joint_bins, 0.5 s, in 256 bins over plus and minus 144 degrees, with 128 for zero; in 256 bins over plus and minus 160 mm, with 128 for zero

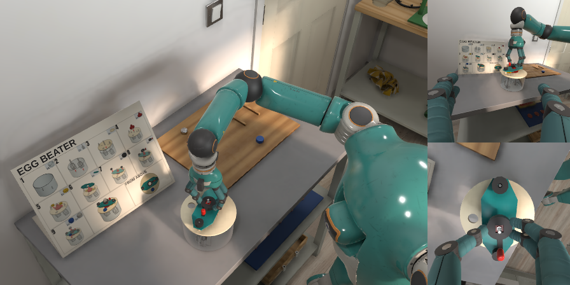R joints 102 57 -67 96 -79 97 88, 488 -143 149, -5 1 -100, -90 43 5, 32, tips 0 -25 145, 12 25 146, -12 24 146. L joints 24 41 17 117 -69 66 -135, 453 196 197, 36 -93 -7, -93 -37 0, 126, tips 0 75 145, 12 -74 147, -12 -74 147. Torso joints 450. Base. Camera 574 609 1170, -9 -69 -72, -99 14 0

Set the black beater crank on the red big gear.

128 128 128 127 128 128 128 36 128 128 128 128 128 128 128 128 128 128 128 128 128 128 128 128 255 128 128 128 128 128 128 128 128 128 128 128 128 128
